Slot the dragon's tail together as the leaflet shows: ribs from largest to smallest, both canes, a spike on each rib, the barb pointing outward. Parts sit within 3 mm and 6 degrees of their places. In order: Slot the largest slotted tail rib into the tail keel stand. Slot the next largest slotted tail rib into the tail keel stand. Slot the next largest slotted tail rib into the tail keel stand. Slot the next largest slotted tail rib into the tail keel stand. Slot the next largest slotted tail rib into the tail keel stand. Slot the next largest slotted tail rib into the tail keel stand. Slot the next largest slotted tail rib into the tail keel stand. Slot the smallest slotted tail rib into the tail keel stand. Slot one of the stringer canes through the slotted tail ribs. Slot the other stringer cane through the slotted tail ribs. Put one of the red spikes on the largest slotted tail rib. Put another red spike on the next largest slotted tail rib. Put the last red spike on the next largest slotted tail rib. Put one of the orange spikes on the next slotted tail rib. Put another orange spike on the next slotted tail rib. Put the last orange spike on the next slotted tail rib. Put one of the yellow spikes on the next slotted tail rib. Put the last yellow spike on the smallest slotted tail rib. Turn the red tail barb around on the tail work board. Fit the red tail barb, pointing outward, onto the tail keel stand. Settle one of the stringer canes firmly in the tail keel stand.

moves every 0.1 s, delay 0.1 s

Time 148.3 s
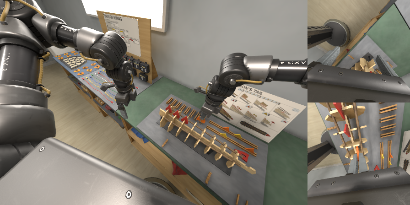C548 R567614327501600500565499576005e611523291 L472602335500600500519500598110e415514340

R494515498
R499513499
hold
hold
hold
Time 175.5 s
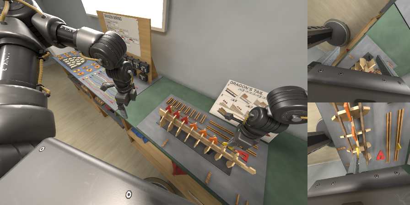C548 R596626297500600500565500576005e641529265 L472602335500600500519500598110e414513340

hold
hold
hold
hold
R501500500
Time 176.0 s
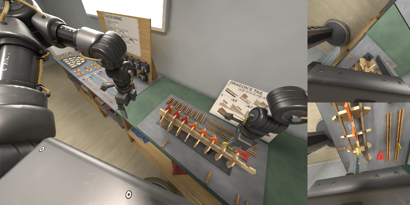C548 R596626297500600500565500576005e641529266 L472602335500600500519500598110e414513340

hold
hold
hold
hold
R500506500
R501511499
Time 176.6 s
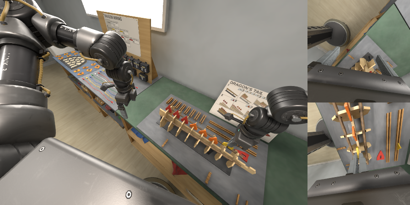C548 R596626297500600500565500576005e641530266 L472602335500600500519500598110e414514340

R501514499
R501513500
R500513500
R499512500
R499513500
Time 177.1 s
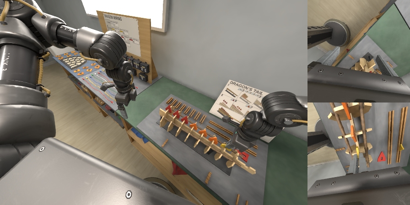C548 R597632297500600500565500576005e641534267 L472602335500600500519500598110e414514340

R500512500
R500508500
hold
hold
hold
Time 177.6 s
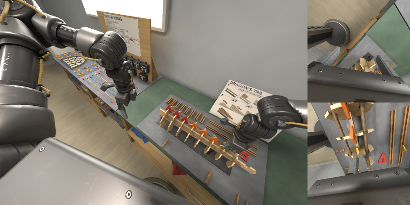C548 R597635297500600500565500576005e641537268 L472602335500600500519500598110e415514340

R501503500500500500500
hold
hold
R501503499500500500519
hold
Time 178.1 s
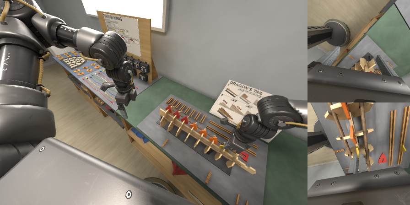C548 R597635297500600500565500576005e641537268 L472602335500600500519500598110e415514340

hold
hold
hold
hold
R500497500
R500491500
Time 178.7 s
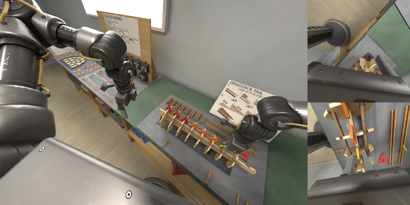C548 R597636296500600500565500576024e641538268 L472602335500600500519500598110e414513340

R504485503
R512480508
R525485514
R537498520
R545510525e507504491
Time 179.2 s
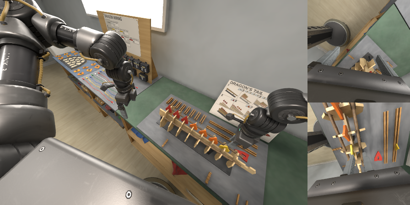C548 R603629300500600500565500576024e643533264 L472602335500600500519500598110e415513340

R548515527
R548515528
R547514526
R547514527
R547514527
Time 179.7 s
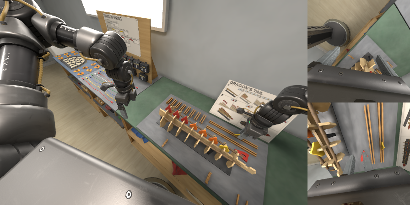C548 R626636313500600500565500576024e645537262 L472602335500600500519500598110e414513340

R547515527
R546518527e490521518
R542524525e486529521
R535533521
R526541515
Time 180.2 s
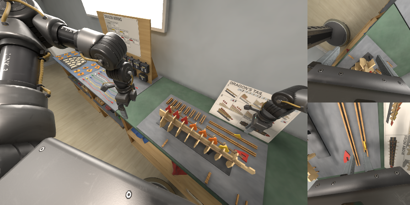C548 R648646326499600500565501576024e640546270 L472603335500600500519500598110e414513340

R512543508
R503540502
R499529499
R499516500
R499507500
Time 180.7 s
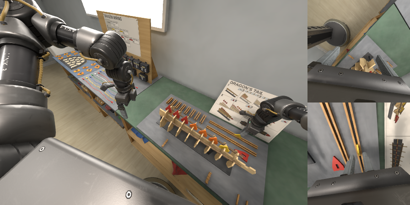C548 R653663328500600500565500576024e633562278 L472602335500600500519500598110e414513340

hold
hold
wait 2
R500503500
R500507500
R500512500
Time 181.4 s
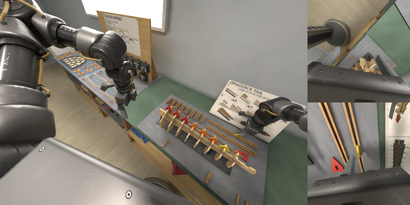C548 R653664329500600500565500576024e633563278 L472602335500600500519500598110e414513340

R500513500
R500512500
R500510499
hold
hold
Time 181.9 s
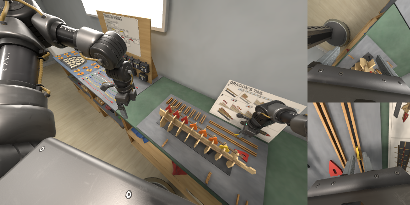C548 R653670329500600500565500576024e630568279 L472602335500600500519500598110e414513340

hold
R500500500500500500476
hold
hold
hold
hold
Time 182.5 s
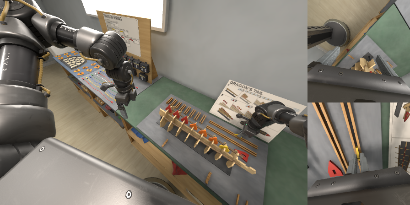C548 R653670329500600500565500576006e630568279 L472602335500600500519500598110e414513340

hold
R500496500
R500490500
R500478500
R499465499e513476491
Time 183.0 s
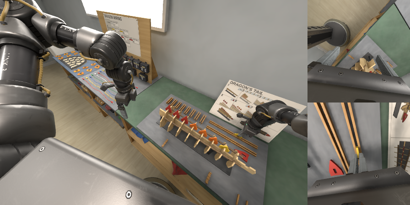C548 R653668328500600500565500576005e631567279 L472602335500600500519500598110e414513340

R493456493
R482455483
R472459474
R466465468
R463469465
